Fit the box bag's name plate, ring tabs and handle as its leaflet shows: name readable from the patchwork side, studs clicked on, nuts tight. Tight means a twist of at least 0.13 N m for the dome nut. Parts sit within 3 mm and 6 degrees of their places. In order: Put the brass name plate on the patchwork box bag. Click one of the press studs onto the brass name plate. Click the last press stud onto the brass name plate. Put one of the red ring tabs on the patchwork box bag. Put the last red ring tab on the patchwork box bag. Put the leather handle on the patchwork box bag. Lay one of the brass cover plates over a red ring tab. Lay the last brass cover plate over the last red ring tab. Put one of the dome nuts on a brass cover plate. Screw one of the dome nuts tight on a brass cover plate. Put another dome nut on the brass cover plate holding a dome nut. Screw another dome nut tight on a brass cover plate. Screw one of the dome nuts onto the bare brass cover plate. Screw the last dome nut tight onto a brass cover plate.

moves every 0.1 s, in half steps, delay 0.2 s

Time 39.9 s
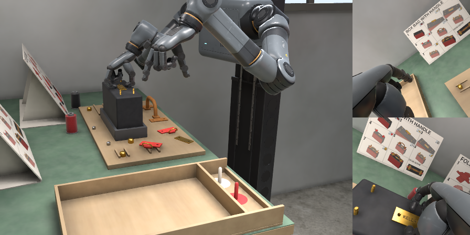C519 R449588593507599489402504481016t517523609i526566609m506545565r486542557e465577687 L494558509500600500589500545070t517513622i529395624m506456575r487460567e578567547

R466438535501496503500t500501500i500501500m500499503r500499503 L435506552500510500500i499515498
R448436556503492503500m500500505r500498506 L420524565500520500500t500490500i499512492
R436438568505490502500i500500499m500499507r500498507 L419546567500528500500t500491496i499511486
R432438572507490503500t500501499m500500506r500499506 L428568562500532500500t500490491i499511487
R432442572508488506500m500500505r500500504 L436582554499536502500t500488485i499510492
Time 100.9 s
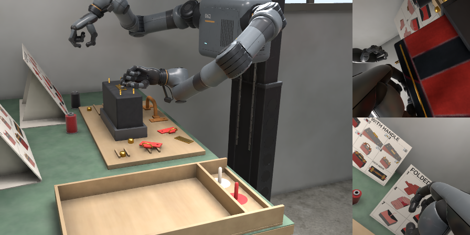C519 R408558636500600500407500463009t517529607i525564609m506544575r487540567e454547726 L454586596445507417581527448003t516469607i525444609m506455566r487458558e545555553

Lt500503500i500497500
hold
Lt501505500i501493500m500501503r500501503
Lt502505501m500501505r500501505
Lt502505501m500500506r500501506
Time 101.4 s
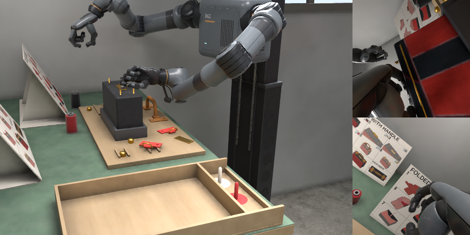C519 R408558636500600500407500463009t517529607i525564609m506544575r487540567e454547726 L454586596445507417581527448008t516472607i525440609m506455566r487458558e545555553

L500500500t502503501i500499500m500500506r500501505
Lt502502501r500501504
Lt502501500
Lt502500500m500500501r500500501
Lm500500501
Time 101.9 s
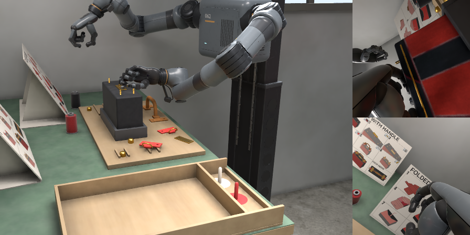C519 R408558636500600500407500463009t517529607i525564609m506544575r487540567e454547726 L454586596445507417581527448014t517476608i526435609m506456574r487460566e545555553

Lt502501500
L501496498t501500500
L501488498t501498499i500503499m500500499r500500499
L500480500t500496499m500500497r500500497
L500474500i500503499
L500474500508500497500t499499501i500498501m500500501r500500501
L500478500518500490500
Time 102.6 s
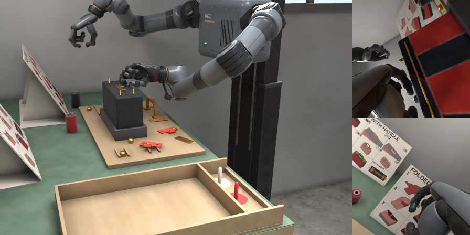C519 R407558636500600500407500463009t517529607i525564609m506544575r487540567e454547726 L454583596445508417581527448010t518474606i525437608m506456573r487460565e545554553

L501484498530504478500
L502486496539508467500e529468469
L501488498543512463500e529460469
L501492498544512461500e529462474
L501494498544510461500e525462478
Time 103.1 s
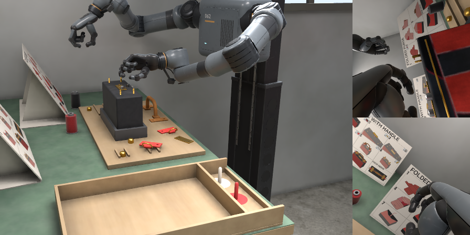C519 R407558636500600500407500463009t517529607i525564609m506544575r487540567e454547726 L455579596446538425584523451011t517473608i526435609m506456575r487460566e550550548

L499496497546508462500
L497500497546506462500
L497502497546504462500
L497504497547504460500e506458492
L498506495547504460500
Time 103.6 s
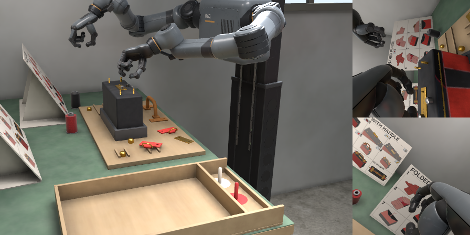C519 R408558636500600500407500463009t517529607i525564609m506544575r487540567e454547726 L455580596464582455587512452011t517473608i526435609m506456575r487460566e556540542

L498510495548500462500
L496512494548498462500
L497508497537500471500
hold
hold
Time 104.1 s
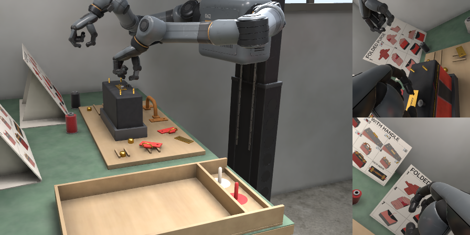C519 R408558636500600500407500463009t517529607i525564609m506544575r487540567e454547726 L455583596497600496589501454011t517473608i526435609m506456575r487460566e556531541

hold
hold
L502502501500504500500
L501504503501528498500
L501504503499554497500
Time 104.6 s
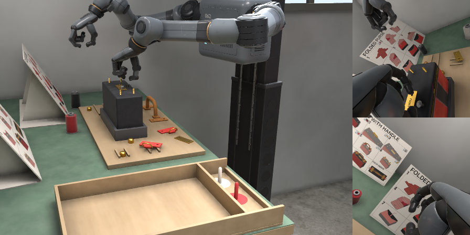C519 R408558636500600500407500463009t517529607i525564609m506544575r487540567e454547726 L455583597499600500589501454011t517473608i526435609m506456575r487460566e555531542

L501502507499566497500
L501500507501564498500
L502498505501540498500
L501498503500514500500
hold
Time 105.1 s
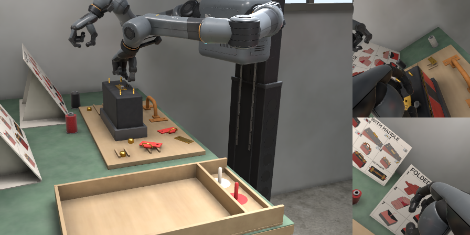C519 R407558636500600500407500463009t517529607i525564609m506544575r487540567e454547726 L455584598501600500557500418011t517473608i526435609m506456575r487460566e550532544

hold
L500502500
L499506497
L499508497500498500500
L501510498
